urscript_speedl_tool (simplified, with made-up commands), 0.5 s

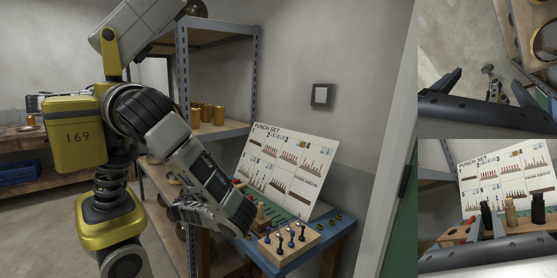R 59 419 752, 79 -7 61, 61 0 -79, 20. L -454 338 1020, 0 100 0, 100 0 -8, 110. Base. Camera 482, 0 28 96, 100 2 0

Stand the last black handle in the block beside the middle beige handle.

right: speedl(in_tool([-0.007, 0.000, 0.000, 0.00, 0.02, 0.00]), a=5)
right: rq_move(183)
left: speedl(in_tool([0.000, 0.000, 0.000, 0.00, 0.00, 0.00]), a=5)
left: rq_move(0)
set_base([0.000, 0.000, 0.000])
